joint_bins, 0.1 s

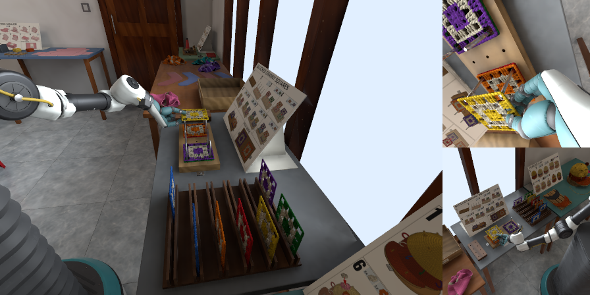R joints 31 -5 42 -47 -43 -119, 640 -294 95, 82 -56 -12, -12 3 -99, 1, tips 15 38 124, 23 54 125, 7 54 125, -10 43 56, -22 42 51. Torso joints 444. Base. Camera -1 -700 445, 78 29 -56, 37 -93 3

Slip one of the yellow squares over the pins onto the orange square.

130 129 126 136 127 123 0 128 128 128 128 128 128 128 128 128 128 128 128 128 128 128 128 128 128 128
